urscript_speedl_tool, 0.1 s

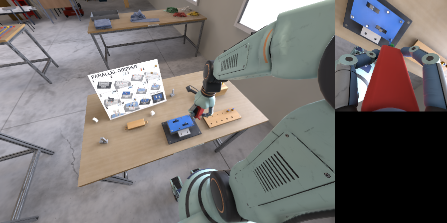R 165 483 339, -2 100 1, 94 1 34, 42, tips 0 -31 146, 30 12 146, -17 16 145. Base. Camera 658, 0 81 58, 100 0 0

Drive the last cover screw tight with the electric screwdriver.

speedl(in_tool([0.012, 0.004, -0.001, 0.02, -0.02, -0.88]), a=5)
rq_move(206)
set_thumb([0.000, 0.000, 0.000])
set_index([0.000, 0.000, 0.000])
set_middle([0.000, 0.000, 0.000])
set_base([0.000, 0.000, 0.00])
